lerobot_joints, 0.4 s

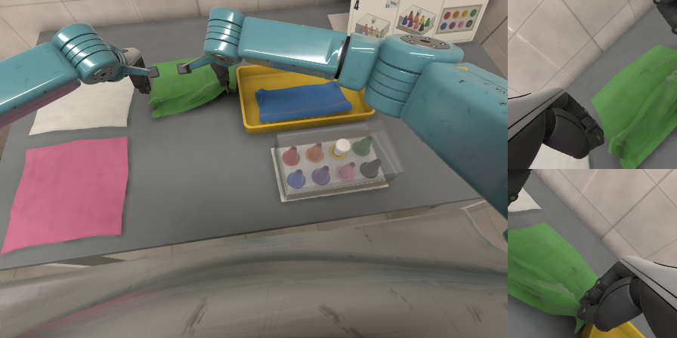R joints 72 8 -82 72 31 -70 68, 593 0 73, 2 0 -100, 100 4 2, 0, tips 16 34 124, 21 46 124, 5 44 124. L joints 69 38 -79 92 35 -65 64, 586 192 74, 2 0 -100, -100 -4 -2, 0, tips 15 -42 122, 19 -50 125, 5 -42 121. Torso joints 333. Base. Head -9 66. Camera 118 -9 546, 40 -6 -91, -15 -99 0
{"right_j1.pos": 72.1, "right_j2.pos": 7.9, "right_j3.pos": -82.1, "right_j4.pos": 71.9, "right_j5.pos": 31.1, "right_j6.pos": -69.7, "right_j7.pos": 67.9, "right_grip.pos": 0, "right_thumb_x.pos": 16.4, "right_thumb_y.pos": 33.8, "right_thumb_z.pos": 123.9, "right_index_x.pos": 21.5, "right_index_y.pos": 45.8, "right_index_z.pos": 124.2, "right_middle_x.pos": 4.6, "right_middle_y.pos": 44.3, "right_middle_z.pos": 124.3, "left_j1.pos": 68.9, "left_j2.pos": 38.3, "left_j3.pos": -78.5, "left_j4.pos": 91.8, "left_j5.pos": 34.8, "left_j6.pos": -64.6, "left_j7.pos": 63.8, "left_grip.pos": 0, "left_thumb_x.pos": 15.5, "left_thumb_y.pos": -41.7, "left_thumb_z.pos": 122.5, "left_index_x.pos": 19.1, "left_index_y.pos": -49.8, "left_index_z.pos": 124.9, "left_middle_x.pos": 4.6, "left_middle_y.pos": -42.0, "left_middle_z.pos": 120.5, "t1.pos": 333.3, "forward.pos": 0.0, "left.pos": 0.0, "turn_left.pos": 0.0, "pan.pos": -8.6, "tilt.pos": 65.8}

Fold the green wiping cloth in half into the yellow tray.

{"right_j1.pos": 72.1, "right_j2.pos": 7.9, "right_j3.pos": -82.1, "right_j4.pos": 71.8, "right_j5.pos": 31.1, "right_j6.pos": -69.7, "right_j7.pos": 67.9, "right_grip.pos": 0, "right_thumb_x.pos": 18.6, "right_thumb_y.pos": 64.4, "right_thumb_z.pos": 110.0, "right_index_x.pos": 17.6, "right_index_y.pos": 26.4, "right_index_z.pos": 113.8, "right_middle_x.pos": 5.1, "right_middle_y.pos": 36.9, "right_middle_z.pos": 119.3, "left_j1.pos": 68.8, "left_j2.pos": 37.6, "left_j3.pos": -78.4, "left_j4.pos": 91.5, "left_j5.pos": 34.3, "left_j6.pos": -65.3, "left_j7.pos": 64.6, "left_grip.pos": 32, "left_thumb_x.pos": 14.2, "left_thumb_y.pos": -17.3, "left_thumb_z.pos": 123.9, "left_index_x.pos": 22.6, "left_index_y.pos": -73.3, "left_index_z.pos": 126.7, "left_middle_x.pos": 2.1, "left_middle_y.pos": -70.2, "left_middle_z.pos": 126.3, "t1.pos": 333.3, "forward.pos": 0.0, "left.pos": -0.1, "turn_left.pos": 0.0, "pan.pos": -8.6, "tilt.pos": 65.8}
